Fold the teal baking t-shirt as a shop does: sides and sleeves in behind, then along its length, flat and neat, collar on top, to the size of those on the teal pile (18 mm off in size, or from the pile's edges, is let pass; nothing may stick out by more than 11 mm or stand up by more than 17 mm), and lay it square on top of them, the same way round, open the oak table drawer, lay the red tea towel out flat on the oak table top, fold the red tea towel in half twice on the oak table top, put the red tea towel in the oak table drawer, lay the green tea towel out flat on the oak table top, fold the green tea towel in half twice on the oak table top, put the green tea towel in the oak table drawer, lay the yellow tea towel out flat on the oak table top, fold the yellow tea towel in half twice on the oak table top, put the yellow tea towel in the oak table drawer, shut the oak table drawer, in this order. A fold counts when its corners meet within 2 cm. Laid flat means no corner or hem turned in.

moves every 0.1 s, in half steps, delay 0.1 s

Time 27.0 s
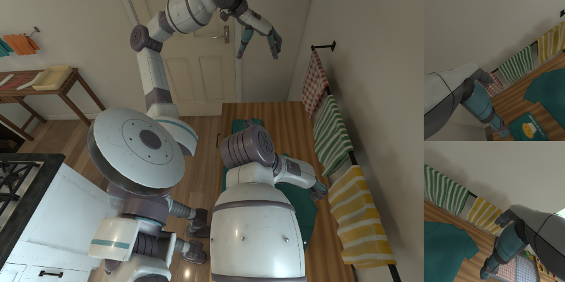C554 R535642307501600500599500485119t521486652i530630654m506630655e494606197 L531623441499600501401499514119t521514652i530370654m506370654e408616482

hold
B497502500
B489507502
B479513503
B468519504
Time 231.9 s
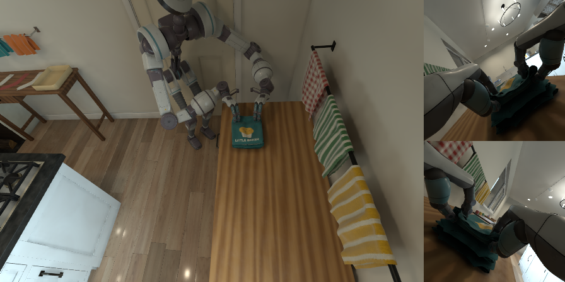C554 R509759477515571431516430431015t522541653i530576655m506576654e392760488 L542761478478571433522571568016t521460654i530424654m506424655e555741642

Rt500490500i500505500m500504500e494512517 L499498497t500505499i500496500m500495499
Rt500490500m500504500 L501498498t500504500m500495500
Rt500492500 L500500500
R500502500
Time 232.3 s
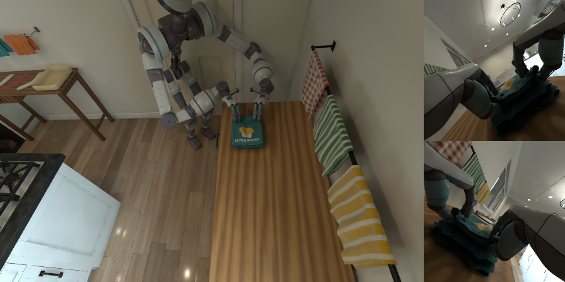C554 R509759477515571431516430431024t522535653i530580655m506580654e392761490 L542760478478571433522571567024t521464653i530420654m506420654e555741642

hold
hold
R500502507e499506509 L501500506
R500502514t500493501m500501500e500516522 L501500513i500501500m500501500
R500502526t500500501i500498500m500499500e501524536 L502500523t500501500i500499500m500499500
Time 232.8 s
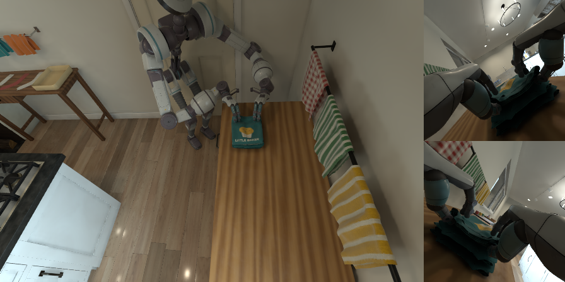C554 R509759478515571431516430431027t522533652i530581655m506581654e392763492 L542760478479571433522571568026t521465654i530419655m506419655e555741643

R502502534t500507499i500494498m500497499e502532552 L501500532t500499500i500501500m500501500
R503500540t500508499i500493498m500496499e500536562 L502498534t500501500i500499500m500499500
R502500537498500499500t500499500i500503500m500502500e499536564 L502500534
R500496533501500498500e498532563 L503498533
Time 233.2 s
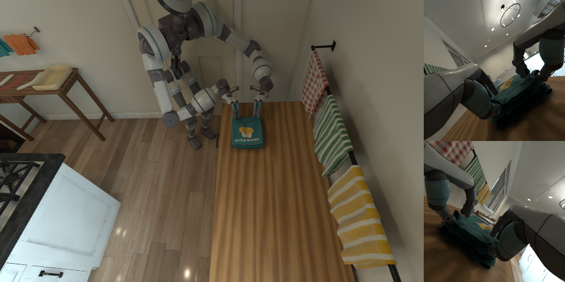C554 R510759484515571432516430430019t522538652i530576653m506579654e392768501 L542760484479571433522571568026t521465654i530419655m506419655e554740649

R499496531504498500500t500495502e496528562 L499498531503500499500
R499488528508494503500t500498501e499520547 L498490529507500497500
R499482528509494504500 L499486531511500498500
R499476523511494502500 L500476526511500498500
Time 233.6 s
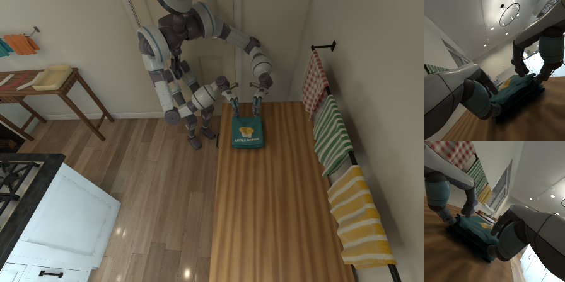C554 R509757492516574435518433428028t522534653i530582654m506582654e392774514 L542759492480573435522568570028t521466654i530418655m506418655e558732657

R500474519511494502500 L499474521512500496500
R499476513509492504500 L497474515512498496500
R496476509508492503500 L495474511511496498500
R496478507508492503500 L495476508511496498500e532438502
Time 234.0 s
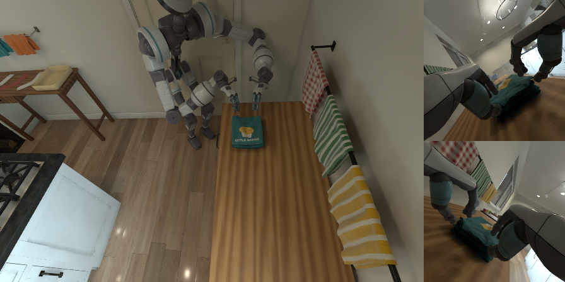C554 R509752496517579441523439424028t522534653i530582654m506582654e394775515 L542754496482578441523562575028t521466654i530418655m506418655e564721659

R497476505509490504500 L496476507508494498500e526444500
R498476503509490504500 L497476505508492498500e519460500
R496476502509492504500 L497478505510492499500e510478499
R496476502509492504500 L495476504510494499500e504492498
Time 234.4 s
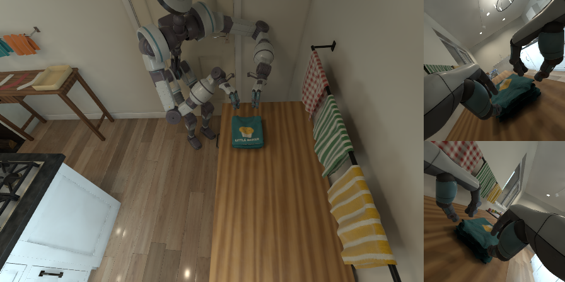C554 R509747497519584448530445422028t522534653i530582654m506582654e395774514 L541749498486583446520556581028t521466654i530418655m506418655e570709659

R499474502508490503500 L498472503508494498500e501498498
R497478501508490503500 L496478502509492497500e500502496
R497480501508492503500 L497478501508492498500e500504496
R497482501506494502500 L498482499506494499500
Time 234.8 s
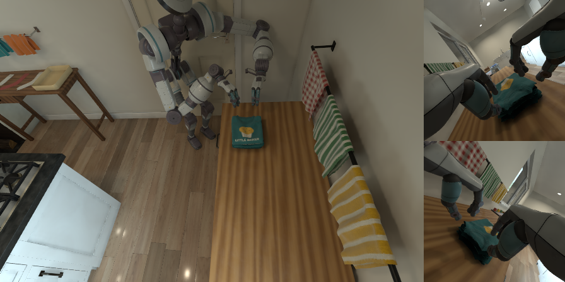C554 R508743498520587454536450421028t522534653i530582654m506582654e396773513 L541744499490586451517550585028t521466654i530418655m506418655e570708659

R500488500 L500488500504496498500
R500492500502498501500 L500492500
hold
hold
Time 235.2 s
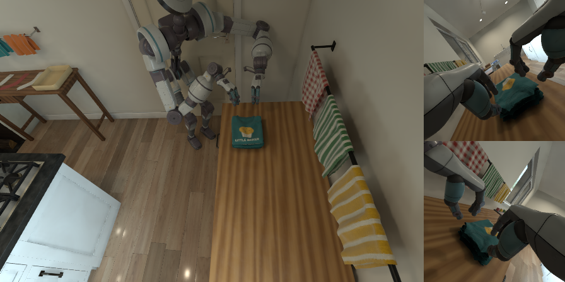C554 R508740498521588458540453421028t522534653i530582654m506582654e398773512 L541741499493588453515547587028t521466654i530418655m506418655e571709658

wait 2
B500499501
B500498502
B500496502
B499495503
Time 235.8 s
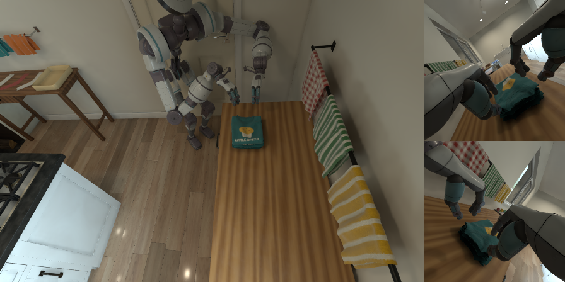C554 R508740498521588458540453421028t522534653i530582654m506582654e398773511 L541741499493588453514547587028t521466654i530418655m506418655e570709658

B499494504
B499494505
B499493505
B499492505
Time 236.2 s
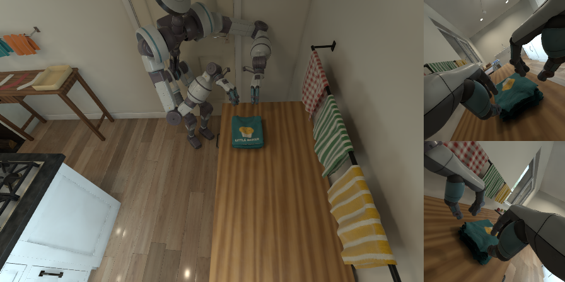C554 R507740498521588458541453422028t522534653i530582654m506582654e397773510 L539741499493588453513547587028t521466654i530418655m506418655e566709659

B499491506
B499491507
B499490507
B499490507
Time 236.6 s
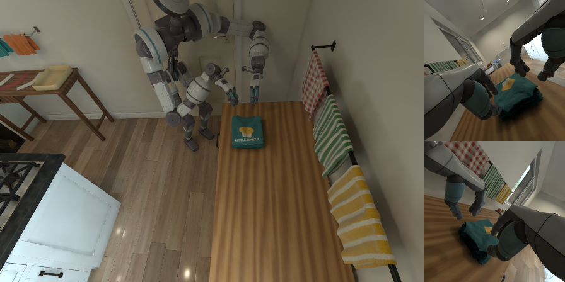C554 R506740498522588459542453422028t522534653i530582654m506582654e395773507 L538741500494588453512547587028t521466654i530418655m506418655e562709660

B499490507
B499489508
B499489508
B499489508
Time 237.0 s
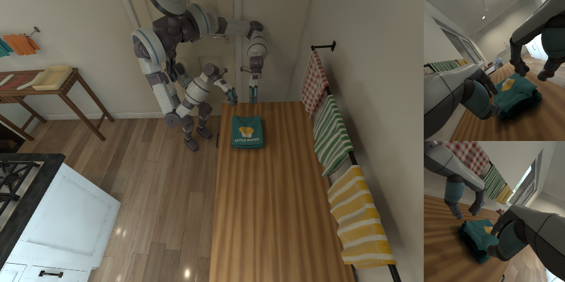C554 R504740497523588459544453423028t522534653i530582654m506582654e393773504 L537741500495588453510547588028t521466654i530418655m506418655e557709661

B499490507
B499490507
B499491506
B499491506
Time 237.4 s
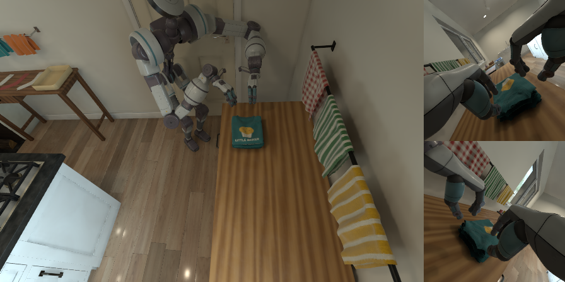C554 R503740497524588460546453424028t522534653i530582654m506582654e392773502 L535741500496588453508547588028t521466654i530418655m506418655e552709661

B499492506
B499492506
B499493505
B499494504
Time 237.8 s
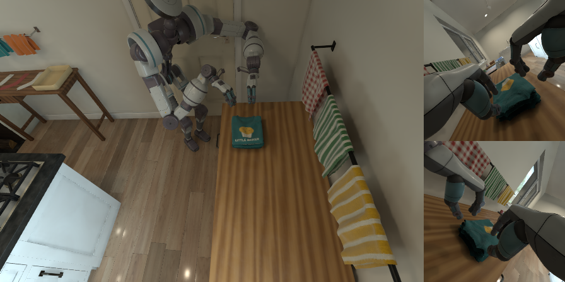C554 R502740497525588460547453425028t522534653i530582654m506582654e391773500 L534741501497588453506547588028t521466654i530418655m506418655e549709662

B499496503
B500497502
B500497502
hold
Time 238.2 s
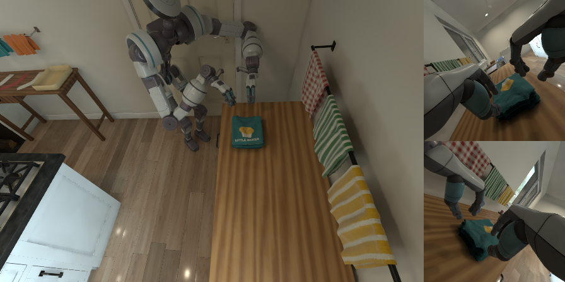C554 R501740497525588460547453426028t522534653i530582654m506582654e390773499 L533741501497588453506547588028t521466654i530418655m506418655e547709662

hold
R500500500
hold
hold
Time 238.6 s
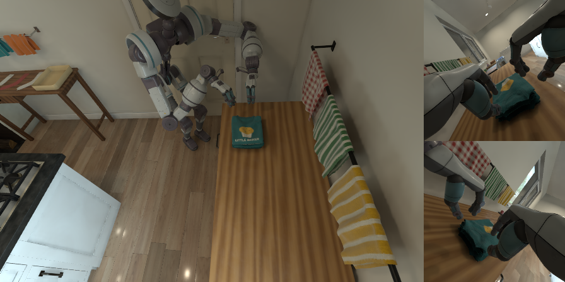C554 R501740497525588460548453426028t522534653i530582654m506582654e390773499 L533741501498588453505547588028t521466654i530418655m506418655e546709662

hold
hold
hold
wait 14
B501498500
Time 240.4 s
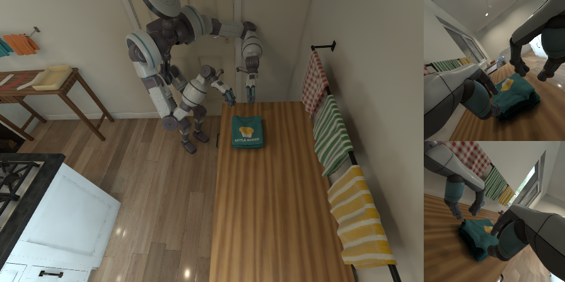C554 R501740497525588460548453426028t522534653i530582654m506582654e390773499 L533741501497588453505547588028t521466654i530418655m506418655e546709662

B502493501
B504487502
B506481502
B507476503
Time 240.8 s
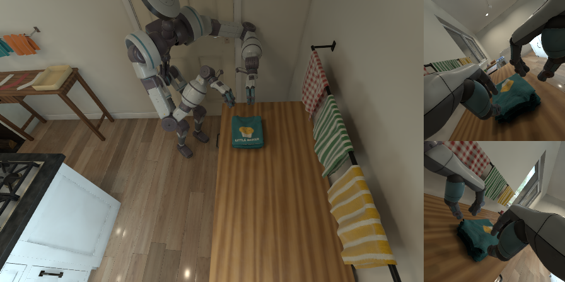C554 R500740494525588460548453426028t522534653i530582654m506582654e389773496 L532741498498588452505548588028t521466654i530418655m506418655e545709660

B509472504
B510469504
B511467504
B511465504
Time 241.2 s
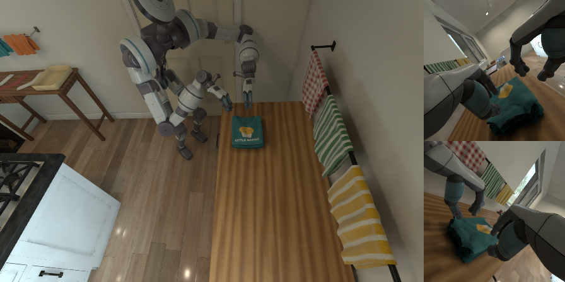C554 R494740483526588461549453426028t522534653i530582654m506582654e384773485 L527741488498588453504547588028t521466654i530418655m506418655e538709651

B511464505
B511464505
B511466504
B510468504
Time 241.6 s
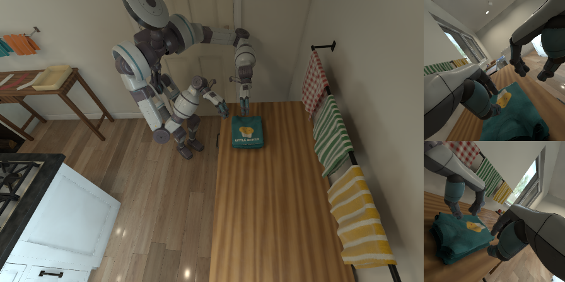C554 R488740470526588461550453427028t522534653i530582654m506582654e378773471 L520741475499588453503547588028t521466654i530418655m506418655e530709638

B509471504
B508475503
B507479502
B505484502
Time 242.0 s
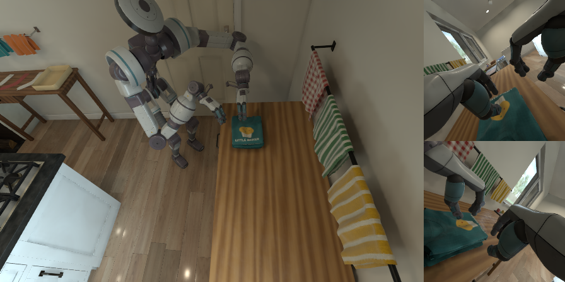C554 R483740460527588462550453427028t522534653i530582654m506582654e373773459 L516741465499588453502547588028t521466654i530418655m506418655e523709628

B503490502
hold
B500498502
B499495505
